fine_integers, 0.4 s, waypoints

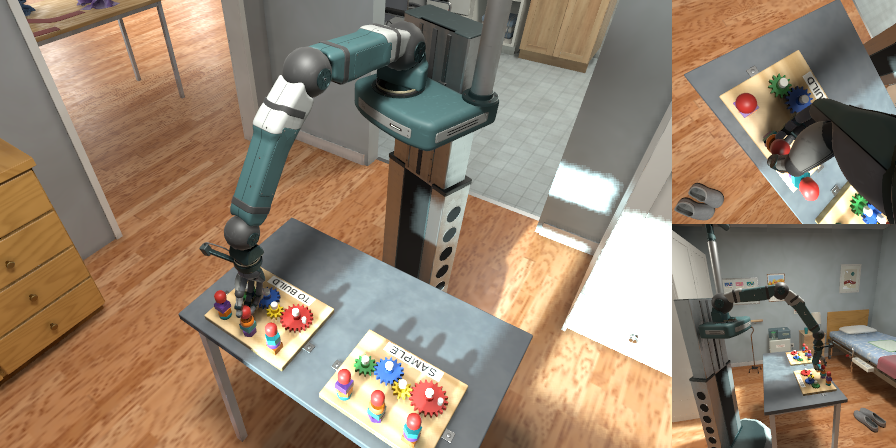R 643 146 103, 51 32 -80, -68 -42 -60, 25, tips 14 27 124, 21 66 125, 5 68 125. Base. Camera 852 863 1020, -42 -61 -67, -82 57 -2
64340,14646,10286,-22261,12323,-4143,2529,1444,2659,12427,2119,6603,12524,452,6774,12520,0,0,0

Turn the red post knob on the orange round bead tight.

64153,14630,10268,-21565,13755,-4624,1068,1732,3606,12247,2078,6126,12405,388,6443,12388,-4,0,3
